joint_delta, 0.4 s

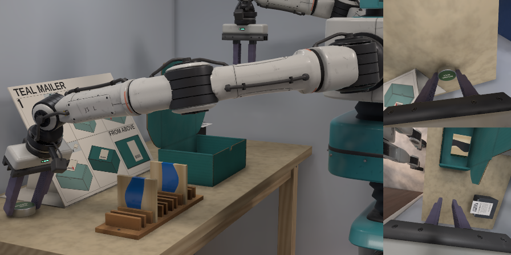R joints 117 44 -103 78 -73 100 -61, 522 -296 238, 0 0 -100, 100 7 0, 30. L joints 81 48 -95 46 107 -48 -24, 692 453 21, 51 -15 -85, 27 96 -1, 55. Torso joints 393. Base. Camera -261 1375 423, 49 -85 -18, -87 -50 0

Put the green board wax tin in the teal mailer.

R500500499500500500500500 L596611466739411466649492
